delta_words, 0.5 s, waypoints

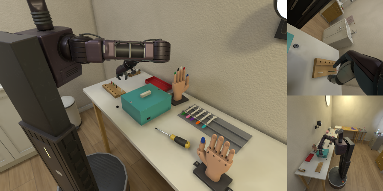R -156 497 947, 2 92 38, -100 1 5, 14, tips 13 21 105, 13 58 106, 5 37 62, -8 34 55, -17 33 50. Base. Camera 644, -2 56 83, 100 4 0

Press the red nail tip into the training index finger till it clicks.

R left 94 down 51 away 136 tipaway 1 ccw 32 close 1t499499500i500500500m500500500l500500500
